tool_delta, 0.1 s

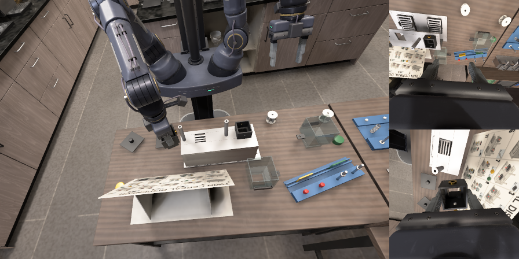R -166 552 355, 3 100 4, 37 2 -93, 57. L 245 429 534, 2 94 -35, 100 0 6, 72. Base. Camera 832, -11 83 55, 99 13 0

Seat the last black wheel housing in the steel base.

R554508494499498465490 L500500500 B500500500
